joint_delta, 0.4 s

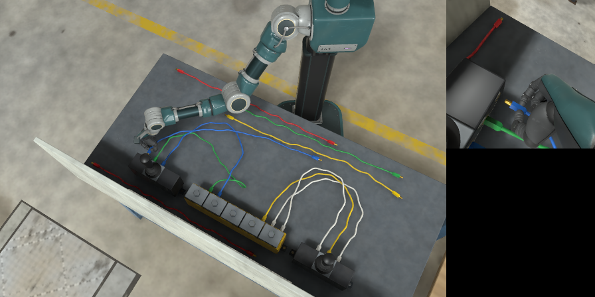R joints 32 30 70 59 -23 -75 49, 361 -716 46, 39 20 -90, -41 -84 -36, 1, tips 19 35 106, 19 57 108, 7 45 62, -10 42 56, -22 42 51. Torso joints 782. Base. Camera 1052 -250 1760, -38 -9 -92, -3 100 -9

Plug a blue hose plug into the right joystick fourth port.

R520522485447490522520499t502522485i505478484m500500500r500500500l500500500 B500500500
